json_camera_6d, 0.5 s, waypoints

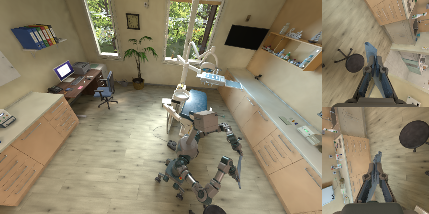R 648 616 974, 54 81 22, -78 39 50, 3. L 791 465 1138, 55 81 21, 43 -6 -90, 2. Base. Camera 2419, 6 -73 -68
{"right": {"position": [0.648, 0.616, 0.974], "rotation": [-0.322, 0.438, -0.839, -0.775, 0.386, 0.500], "gripper": 0.003}, "left": {"position": [0.791, 0.465, 1.138], "rotation": [0.713, -0.590, 0.379, 0.432, -0.057, -0.900], "gripper": 0.002}, "base": [0.000, 0.000, 0.000]}

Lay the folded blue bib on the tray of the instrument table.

{"right": {"position": [0.648, 0.616, 0.974], "rotation": [-0.322, 0.440, -0.838, -0.774, 0.387, 0.501], "gripper": 0.005}, "left": {"position": [0.790, 0.465, 1.137], "rotation": [0.712, -0.592, 0.378, 0.431, -0.057, -0.900], "gripper": 0.000}, "base": [0.050, 0.048, 0.064]}
